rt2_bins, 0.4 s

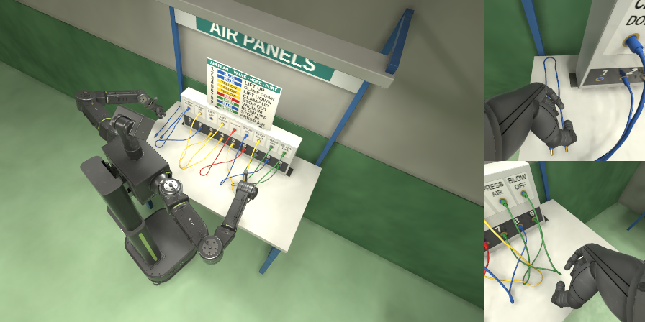R 394 -374 1051, 9 62 -78, 65 -63 -42, 14, tips 14 21 91, 14 58 91, 6 37 63, -8 34 56, -17 33 50. L 424 391 951, -3 -65 -76, -75 -48 44, 13, tips 14 -21 91, 14 -58 92, 5 -36 62, -8 -34 55, -17 -33 50. Base. Camera -173 -730 2212, 47 34 -81, 69 -71 10

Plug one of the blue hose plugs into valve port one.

0 128 128 128 128 128 128 210 128 128 128 128 128 128 128 128 128 128 128 128 128 128 128 109 128 112 137 108 53 213 128 128 128 128 128 128 128 128 128 128 128 128 128 128 128 128 128 128
